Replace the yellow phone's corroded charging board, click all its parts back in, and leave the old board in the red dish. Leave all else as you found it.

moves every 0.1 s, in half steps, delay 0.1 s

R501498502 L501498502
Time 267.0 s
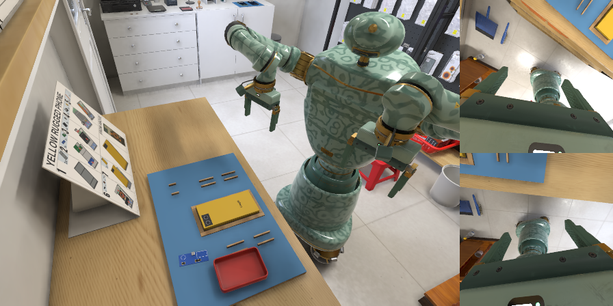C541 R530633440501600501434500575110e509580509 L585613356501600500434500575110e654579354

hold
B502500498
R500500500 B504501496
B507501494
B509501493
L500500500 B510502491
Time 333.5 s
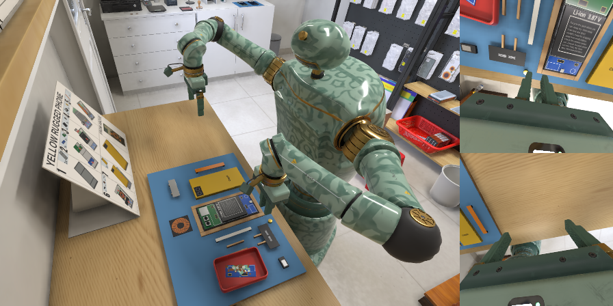C541 R473633463501600500462500592110e488583533 L533656361500600500462500593019e584601311

L515514484
L505510493
L502506499
hold
hold
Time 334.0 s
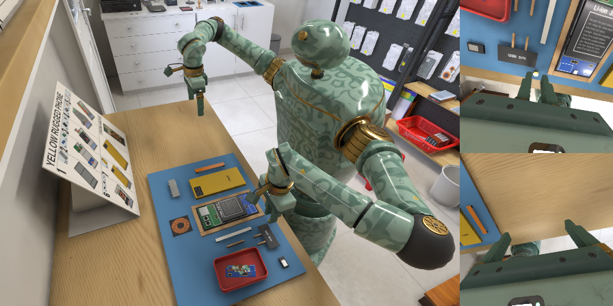C541 R473634463501600500462500592110e488583533 L535658359500600499462501593019e587603310

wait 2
L503510500
L503520500500498500500
L503522500
L500518500
L500512500
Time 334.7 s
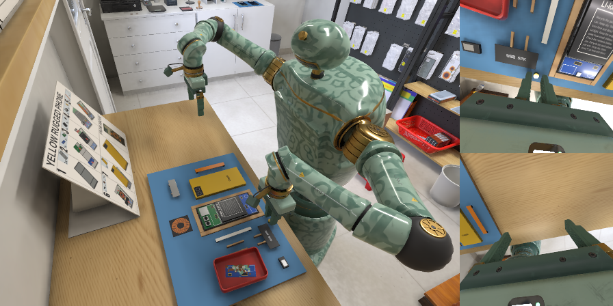C541 R473634463501600500462500592110e488583533 L536662359500600499461501592019e587605310

hold
hold
L503500500500500500481
hold
hold
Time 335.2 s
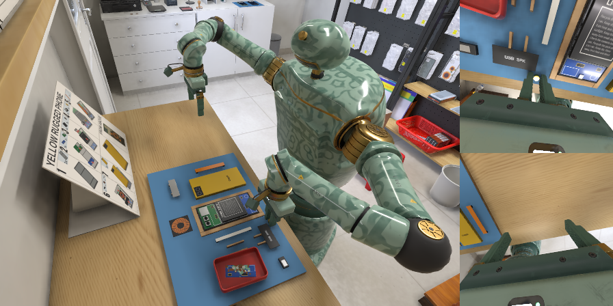C541 R473634463501600500462500592110e488583533 L536663359500600499461501592010e587606310

hold
L498496501
L498482504
L494466511
L474458537
L451462562
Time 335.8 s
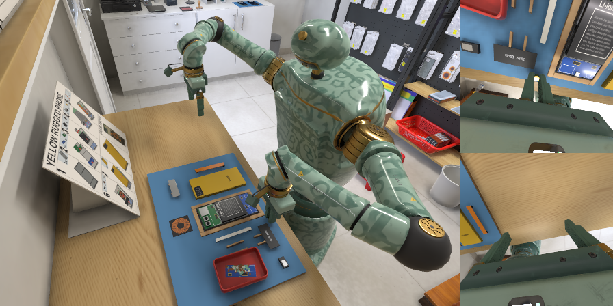C541 R473633463501600500462500592110e488583533 L534659361500600499461501592010e583602311

L440478577
L441494578501500502500
L453508562
L467516545
L483516523
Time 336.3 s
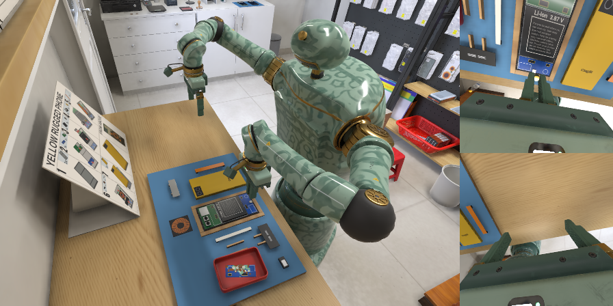C541 R473634463501600500462500592110e488583533 L520656379501600499461501592010e560597321

L495512507
L500506500
hold
hold
hold
hold
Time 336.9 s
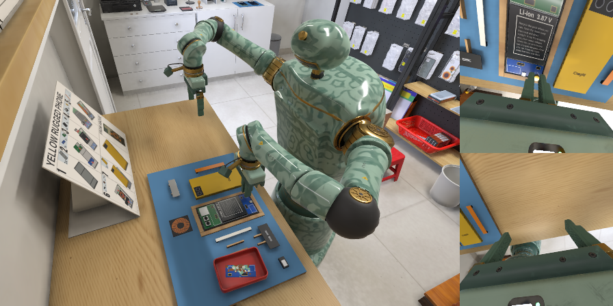C541 R473634463501600500462500592110e488583533 L519658381500600500461500592010e558598321

L503506500
L504512502
L503514500
L500512500
L501512502
L501512502
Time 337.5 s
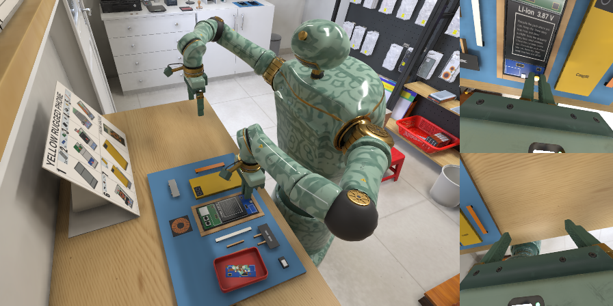C541 R473634463501600500462500592110e488583533 L519661381500600500461500592010e558600321

L500516500
L500520500
hold
hold
L501508502
L501502502502500499510
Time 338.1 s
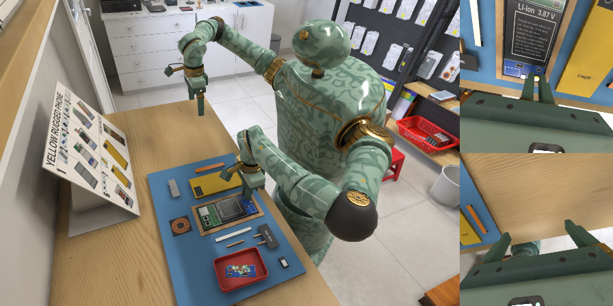C541 R473634463501600500462500592110e488584533 L519662380500600499461501592010e558600321

L501500502502500499507
hold
L500500500
L502496499
L502482493
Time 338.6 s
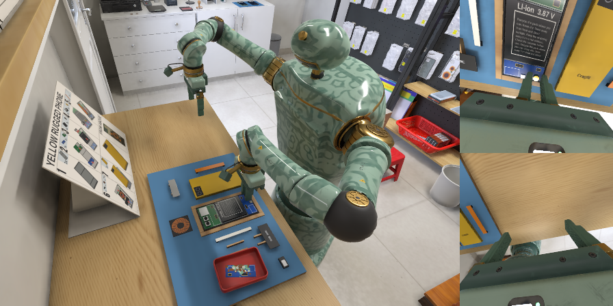C541 R473633463501600500462500592110e488583533 L519662381501600500461500592017e558600321

L508464482
L525462449
L537468417500500500519
L543478398
L544488395
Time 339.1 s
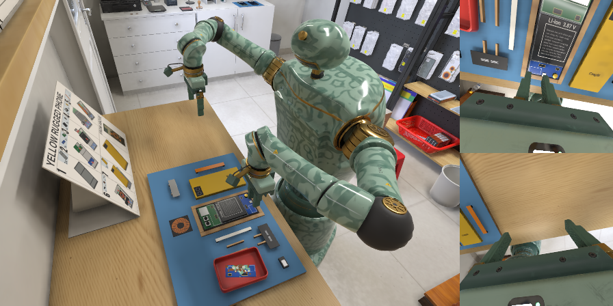C541 R473633463501600500462500592110e488583533 L526654365500600500461500592036e576598314

L544496395
L545500394
L545504394
L543508398
L535514419
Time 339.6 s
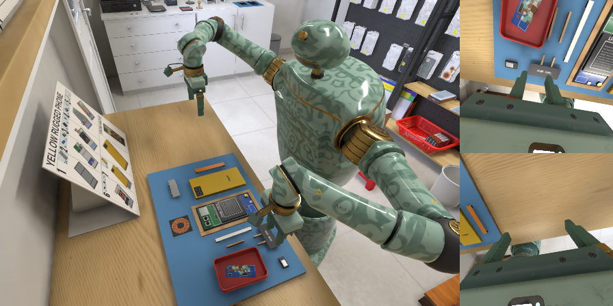C541 R473633463501600500462500592110e488583533 L537654337500600501461499592036e603606309

L525516441
L515516466
L505512488
L502506499
L501502502
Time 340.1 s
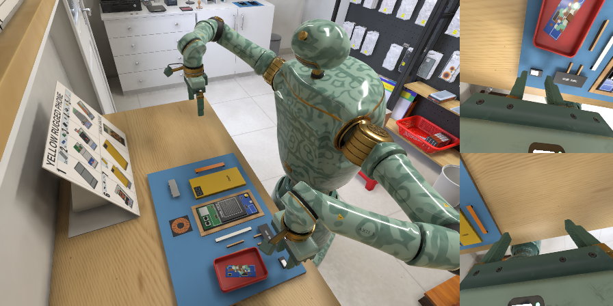C541 R473634463501600500462500592110e488583533 L540658329501600500461500592036e609609310

hold
hold
hold
L500510500
L502520499498500501500
L502522499
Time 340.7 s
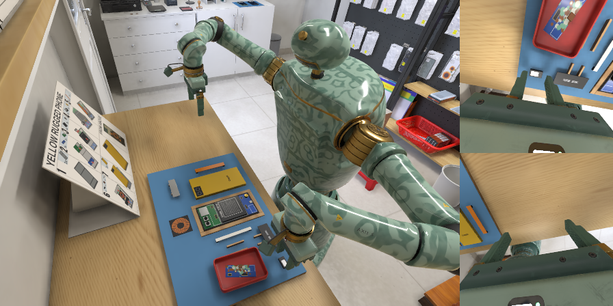C541 R473634463501600500462500592110e488583533 L540660329500600500461501592036e609609310

L500518500
L500510500
L501504502
L501502502
hold
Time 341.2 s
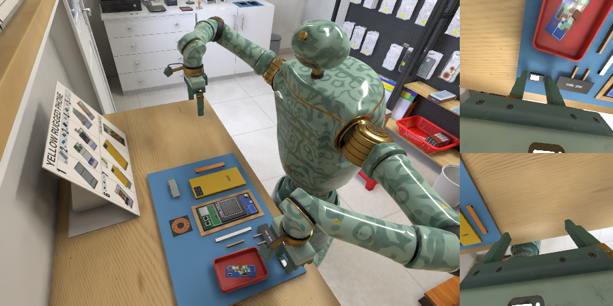C541 R473633463501600500462500592110e488583533 L540663329500600499461501592036e609610310

hold
L500498500500500500464
hold
hold
hold
L501496502
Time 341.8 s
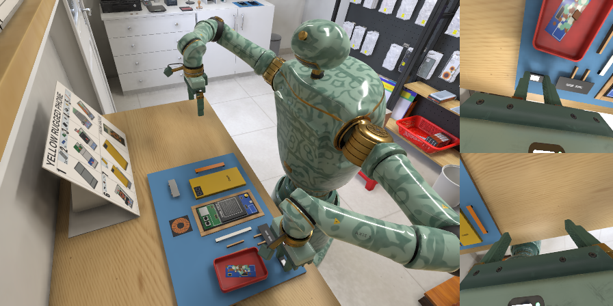C541 R473634463501600500462500592110e488583533 L540663329500600499461501592027e609610310

L501484504
L498472510
L486464536
L473464563
L466472580
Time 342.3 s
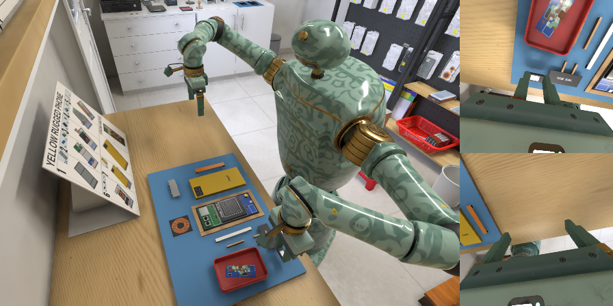C541 R473633463501600500462500592110e488583533 L537656336500600499461501592027e603607309

L465482587
L463492588
L463498588
L463502585
L466506583
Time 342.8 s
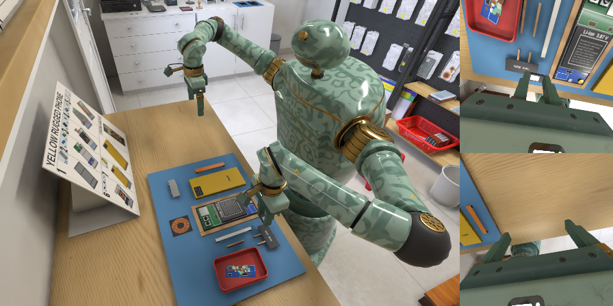C541 R473634463501600501462500592110e488583533 L527654359501600498461502592027e581601312

L475512565
L483516544
L490514522
L495510507
L500506500
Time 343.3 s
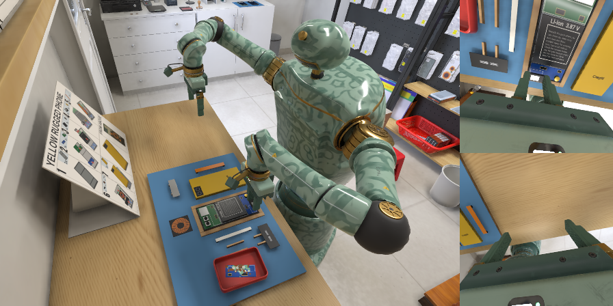C541 R473634463501600500462500592110e488583533 L523657369500600499461501592027e570600315

hold
hold
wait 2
L503506500500502500500
L503512500
L503514500
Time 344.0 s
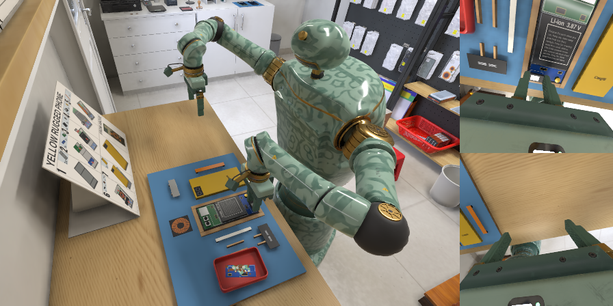C541 R473634463501600500462500592110e488583533 L523659369500600499462501593027e570601315

L501512502
L500510500501500502500
L500512500
L502514499
L502520499
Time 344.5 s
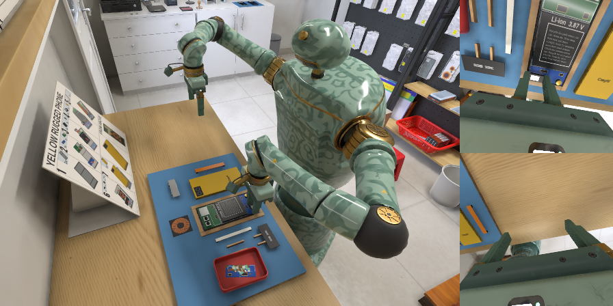C541 R473633463501600500462500592110e488583533 L523661369499600500462500593027e570603315

hold
hold
hold
L501510502
L501502502499500498510
L501502502499500498509
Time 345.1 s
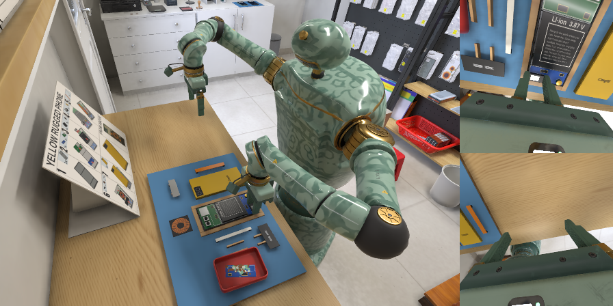C541 R473634463501600500462500592110e488584533 L523661369499600500462500593028e570603315

hold
hold
L500498500
L495484507
L488466516
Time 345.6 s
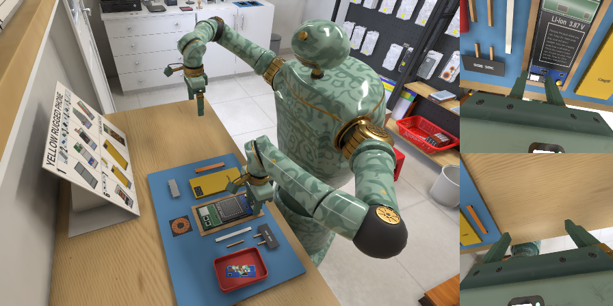C541 R473634463501600500462500592110e488583533 L523661370500600500462500593036e570603315

L466462543
L444470570500500500490
L434480585
L432490586
L432496589
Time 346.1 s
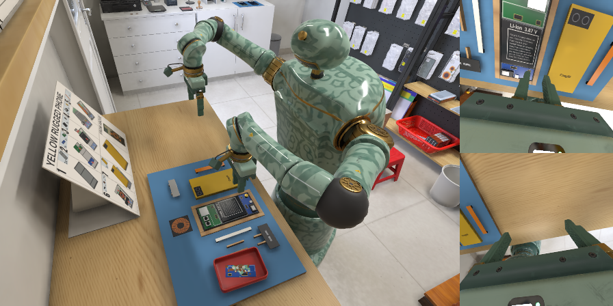C541 R473634463501600501462500592110e488583533 L509653387501600499462501593026e549594329

L431500588
L431506588
L434510582
L446514569
L461516550
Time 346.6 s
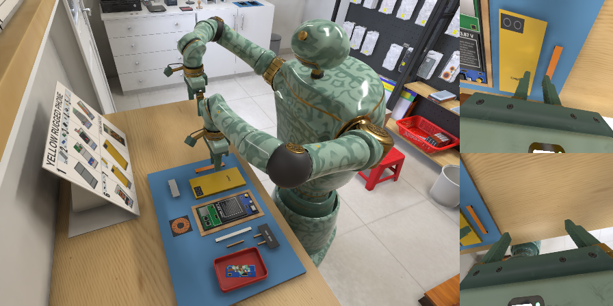C541 R473634463501600500462500592110e488583533 L491655409501600499462501593026e531594351

L480516526
L492512507
L499506498
L502502499
hold
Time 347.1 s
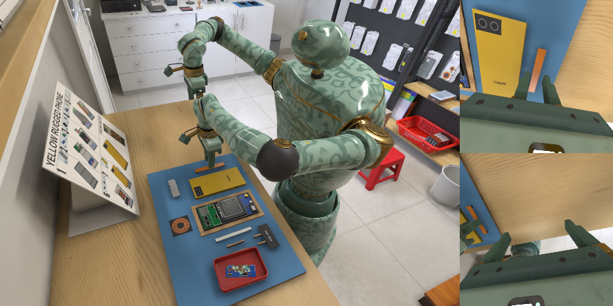C541 R473634463501600500462500592110e488583533 L488658412500600500462500592026e529597354

hold
hold
L503510500
L503520500500502500500
L500522500
L500518500
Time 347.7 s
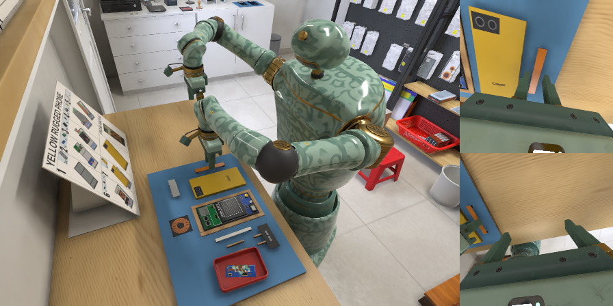C541 R473634463501600500462500592110e488583533 L489661412500600500463500593026e529599353

L501510502
L503504500e500512497
hold
hold
hold
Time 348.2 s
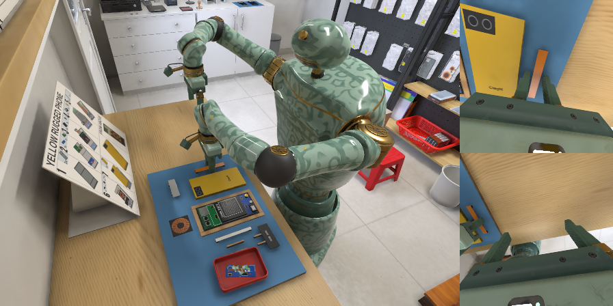C541 R473634463501600500462500592110e488583533 L489663412500600500463500593026e529601353

L500500500500500500474
hold
hold
hold
L502490499
L503474495
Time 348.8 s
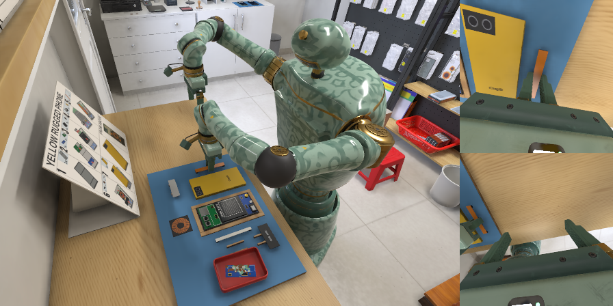C541 R473634463501600500462500592110e488583533 L489663412501600500463500593015e529601353

L513462473
L525462441
L535470416500498500500
L540480406
L540488403
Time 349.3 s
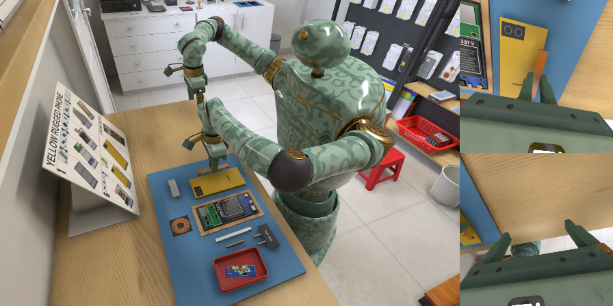C541 R473634463501600500462500592110e488583533 L494655398499600500462500593015e539595339

L540496403
L540502401
L539504405e572518439
L535508416e564526449
L528514435e551522464
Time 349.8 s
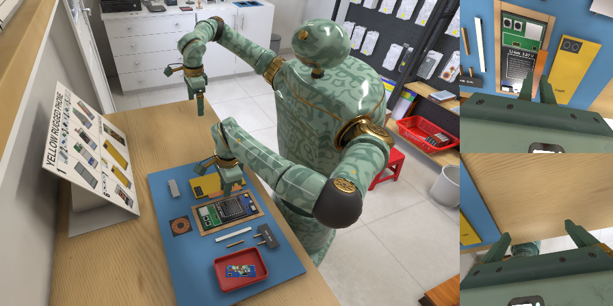C541 R473633463501600500462500592110e488583533 L504654373499600500462499593015e557599322

L517516459
L508514482
L503510497
hold
hold
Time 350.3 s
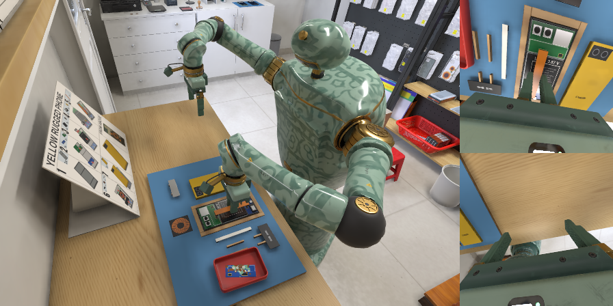C541 R473634463501600500462500592110e488583533 L507658366500600500462500593015e561601319

hold
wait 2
L501506502
L501512502
L501512502
L501508502
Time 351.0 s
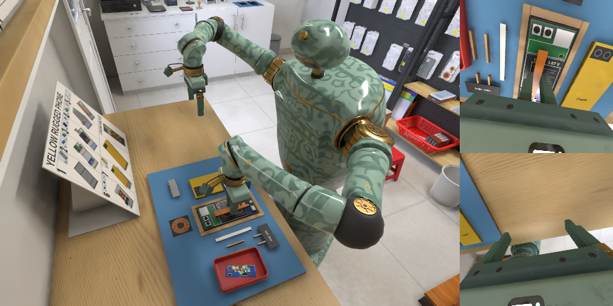C541 R473634463501600500462500592110e488583533 L507660366500600500462500593015e561603319

L503506500
L503502500500498500511
hold
L500500500
hold
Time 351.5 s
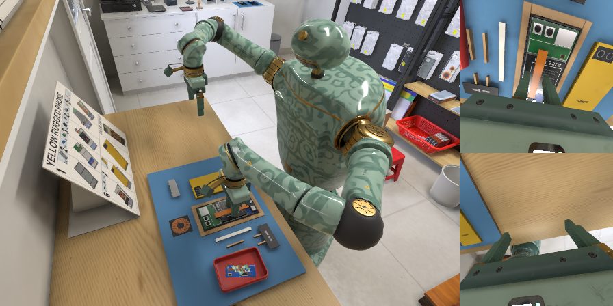C541 R473633463501600500462500592110e488583533 L508661366500600500461500592026e561603319

L500498500
L500494500
L500488500
hold
hold
L501498502500500500474
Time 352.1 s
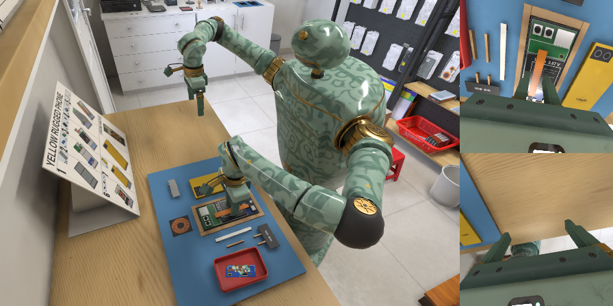C541 R473634463501600500462500592110e488583533 L507659366500600500461500592026e561602319

hold
hold
hold
L500500500
L500506500
L500512500
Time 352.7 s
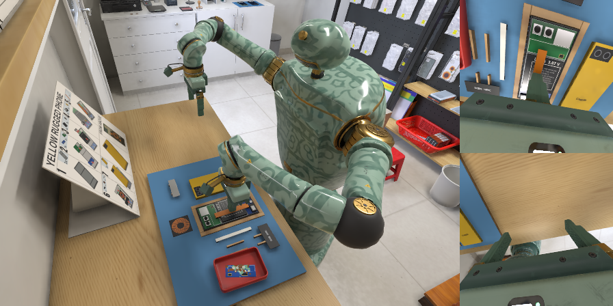C541 R473634463501600500462500592110e488583533 L507659366500600500461500592000e561602319

L502516499
L503520500
hold
L503518500
hold
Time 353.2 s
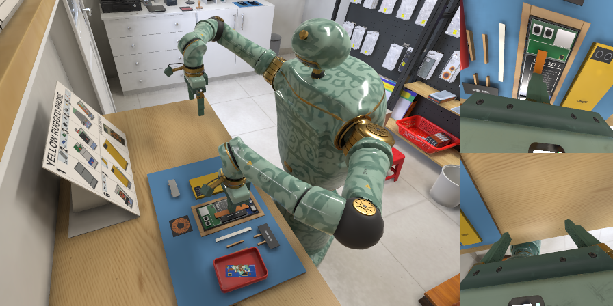C541 R473633463501600500462500592110e488583533 L507661366499600500461500592000e561603319

hold
L503508500
L502496499
L503478495
L504462483
L505466448
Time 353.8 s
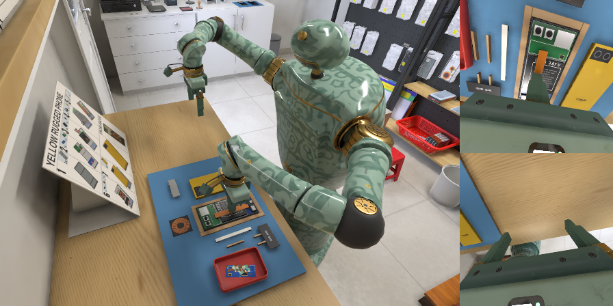C541 R473633463501600500462500592110e488583533 L508656365500600500461500592000e563601319

L507484417500500500519
L507502417
L505514439
L504516468
L502512490
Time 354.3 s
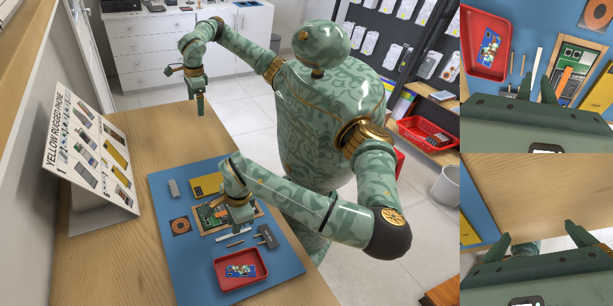C541 R473633463501600500462500592110e488583533 L509657348500600500461500592019e572603314

L500506500
hold
hold
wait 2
L501510502
L501520502
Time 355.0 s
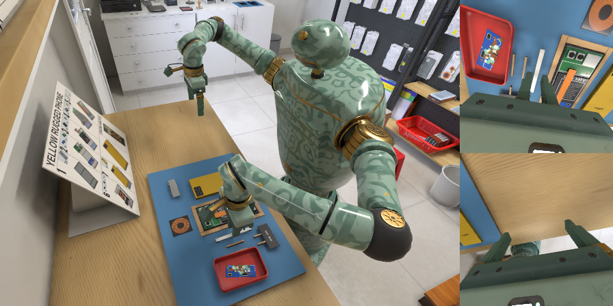C541 R473633463501600500462500592110e488583533 L509658348500600500461500592019e572604314

L501524502
L501518502
L501510502
L500506500
hold
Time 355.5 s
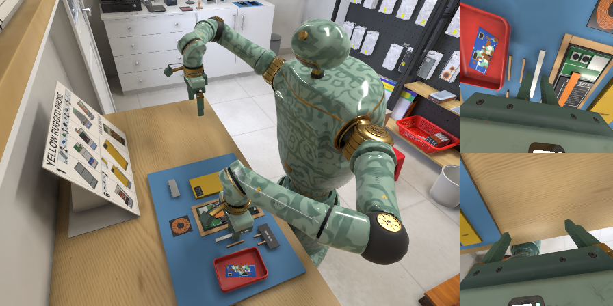C541 R473633463501600500462500592110e488583533 L509663348500600500461500592019e572606314

hold
L503498500500500500481
hold
hold
hold
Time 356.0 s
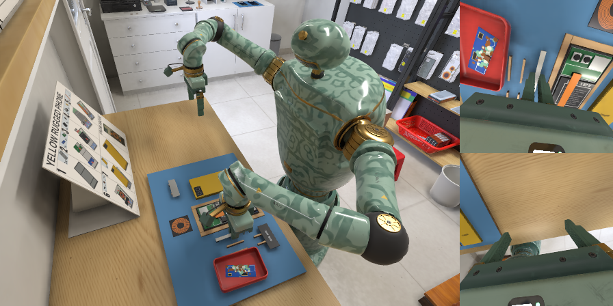C541 R473634463501600500462500592110e488583533 L509663348500600500461500592008e572606314

L500496500
L500482506
L499466514
L494458545
L488462577
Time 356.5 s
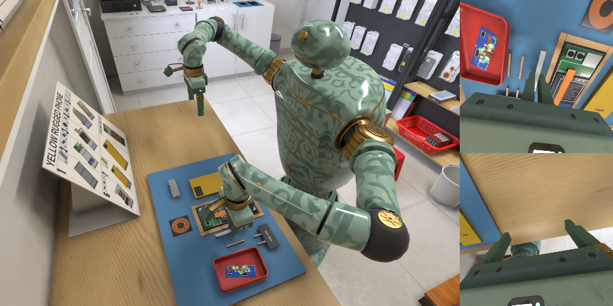C541 R473633463501600501462500592110e488583533 L508657352500600500461500592008e569603315

L483478595
L484494597
L488508577
L492516555
L495516528
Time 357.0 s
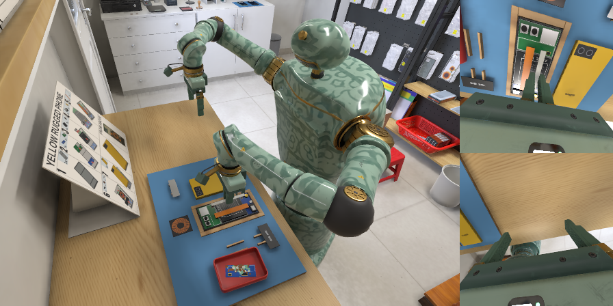C541 R473634463501600500462500592110e488583533 L504656374501600499461501592008e555598323

L499512508501500502500
hold
hold
hold
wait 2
L501506502
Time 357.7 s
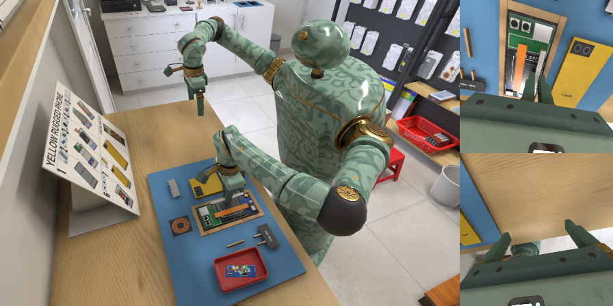C541 R473634463501600500462500592110e488583533 L504658375500600500461500592008e554600324

L500512503
L501512502
L500508500
L500506500
L501502502500502500511
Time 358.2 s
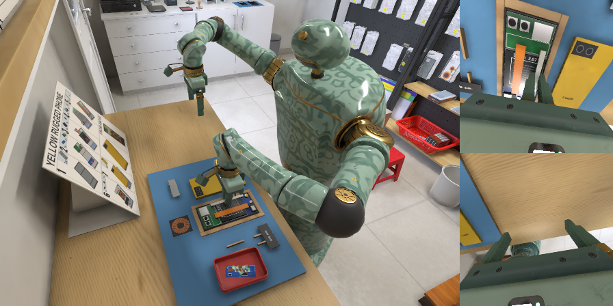C541 R473634463501600500462500592110e488583533 L504661375500600500461500592008e554601324

L503500500
L500500500500500500500
hold
L500498500
L503492500
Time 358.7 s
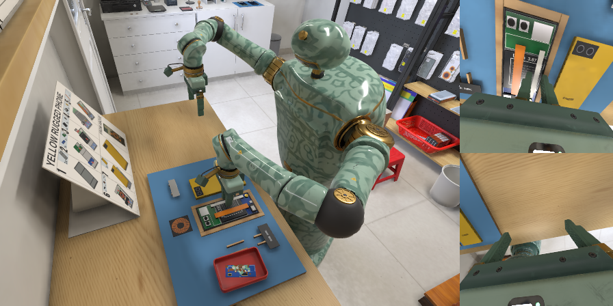C541 R473634463501600500462500592110e488583533 L504661375500600500462500592019e554601324

L503488500500500500481
L501490502
hold
hold
hold
L502506499
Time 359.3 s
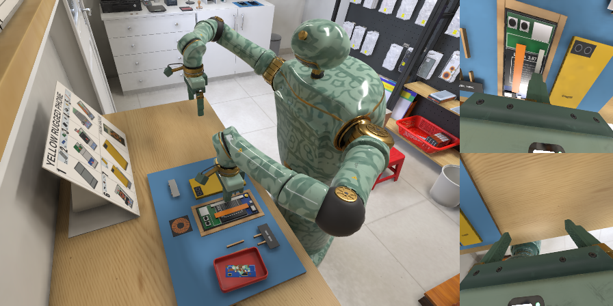C541 R473634463501600500462500592110e488583533 L504659375500600500462500592000e554600324

L502514499
L500518500
L501520502
hold
hold
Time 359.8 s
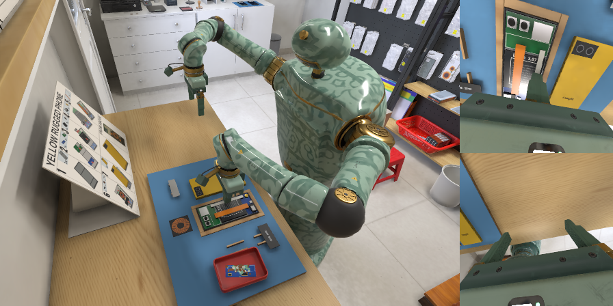C541 R473633463501600500462500592110e488583533 L504661375500600500462500592000e554601324

L502508499
L500496500
L498480501
L490466504
L465462512
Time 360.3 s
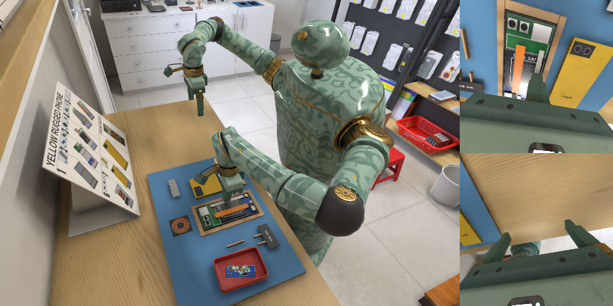C541 R473634463501600500462500592110e488583533 L503657375500600500462500592000e553599324

L435466520500500500540
L416478526500500500540e441496551
L410488528498500501540e438508557
L409498527500500503540
L409502527500500503540
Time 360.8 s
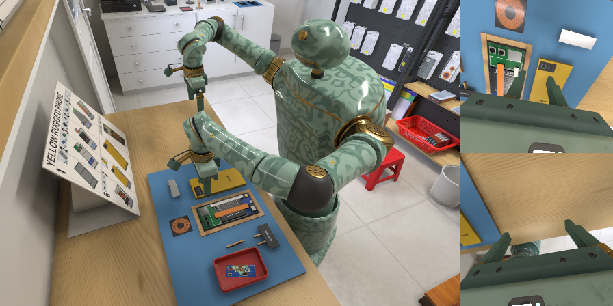C541 R473634463501600501462500592110e488583533 L482652381501600500462500592072e539598338

L410506525500500503512
L416510526
L435516520
L455518513
L477514507
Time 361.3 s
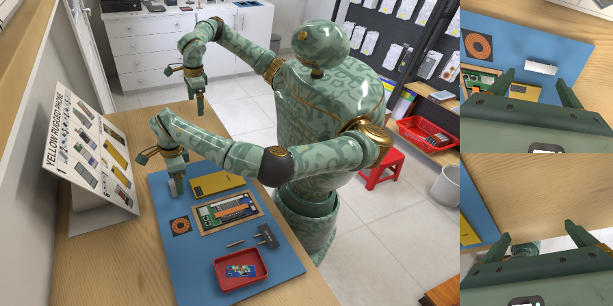C541 R473634463501600500462500592110e488583533 L462656387501600500462500592084e527603356

L491512502
hold
hold
hold
hold
hold
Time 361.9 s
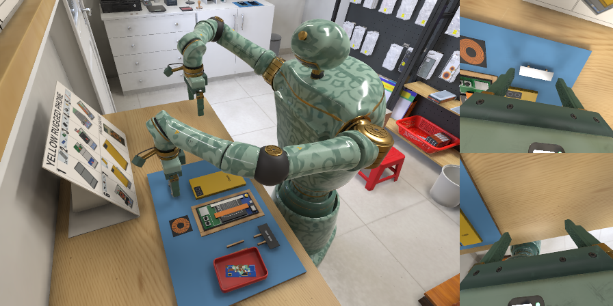C541 R473634463501600500462500592110e488583533 L461657387500600500462500592084e526604357

L501510502
L501520502
L501522502499498498500
L501518502
L501512502500500500500
